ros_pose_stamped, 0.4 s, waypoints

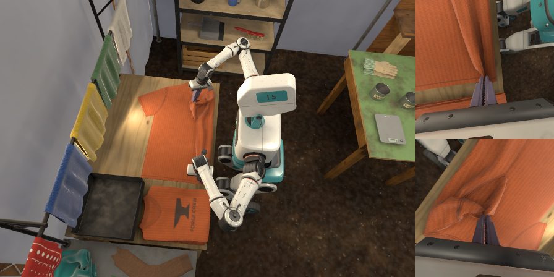R 406 -270 844, 22 13 -97, 83 50 25, 4. L 307 256 839, -6 0 -100, -100 -2 6, 3. Base. Camera 306 747 2304, -1 -46 -89, -99 -9 6
right_pose: {position: {x: 0.4056, y: -0.2699, z: 0.8442}, orientation: {x: 0.490, y: 0.862, z: 0.109, w: 0.064}}
right_gripper: {position: 0.0036}
left_pose: {position: {x: 0.3069, y: 0.2561, z: 0.8385}, orientation: {x: 0.712, y: -0.701, z: -0.022, w: 0.020}}
left_gripper: {position: 0.0034}
base: {forward: 0.0000, left: 0.0000, turn_left: 0.000}

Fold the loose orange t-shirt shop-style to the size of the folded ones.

right_pose: {position: {x: 0.4044, y: -0.2703, z: 0.8465}, orientation: {x: 0.492, y: 0.862, z: 0.104, w: 0.061}}
right_gripper: {position: 0.0057}
left_pose: {position: {x: 0.3062, y: 0.2560, z: 0.8390}, orientation: {x: 0.711, y: -0.703, z: -0.021, w: 0.021}}
left_gripper: {position: 0.0022}
base: {forward: 0.0001, left: 0.0000, turn_left: 0.000}
